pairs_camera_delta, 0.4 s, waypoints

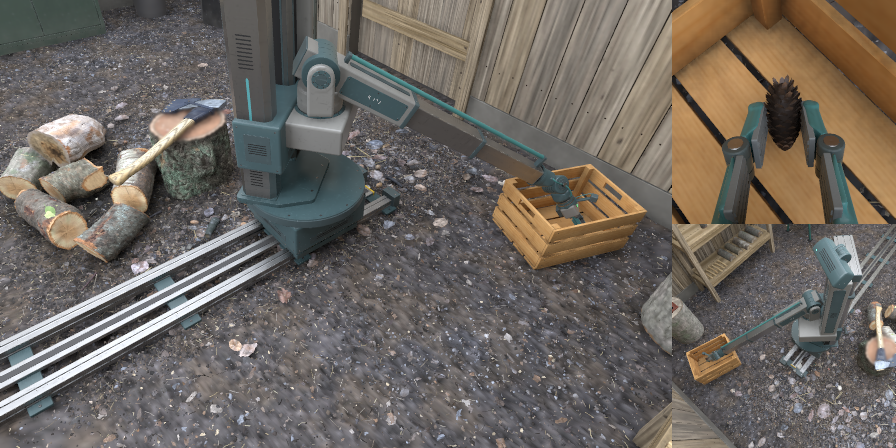R 958 16 1789, 62 72 31, -38 62 -69, 25. Base. Camera 1263, 4 -73 -68

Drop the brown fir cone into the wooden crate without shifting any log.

position x=+6 y=+11 z=+7 rotation rx=+0.1 ry=+0.0 rz=+0.0 grip=-11
